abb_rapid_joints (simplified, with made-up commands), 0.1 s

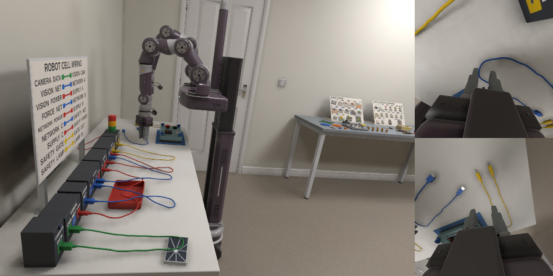R joints 10 13 45 108 -2 14 6, 349 -240 963, 0 -1 -100, -24 -97 1, 34. L joints -12 38 44 100 -4 -2 59, 339 130 845, 0 0 -100, 69 -73 0, 26. Torso joints 806. Base. Camera 236 1597 1322, -17 -94 -29, -98 14 12
T_ROB_R: MoveAbsJ [9.6,13.1,44.5,107.8,-1.5,14.2,5.7], v10, fine, tool0;
T_ROB_R: g_MoveTo 34.5;
T_ROB_L: MoveAbsJ [-11.7,38.4,44.0,99.9,-3.5,-2.2,58.7], v10, fine, tool0;
T_ROB_L: g_MoveTo 26.1;
Set_torso [806.4];
Set_base [0.0,0.0,0.0];

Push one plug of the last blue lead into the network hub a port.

T_ROB_R: MoveAbsJ [4.2,14.5,51.5,99.5,-0.7,13.8,27.4], v400, fine, tool0;
T_ROB_L: MoveAbsJ [-13.2,40.7,33.3,106.9,-6.5,-0.8,56.2], v500, fine, tool0;
Set_torso [808.6];
Set_base [-0.1,-0.2,0.0];
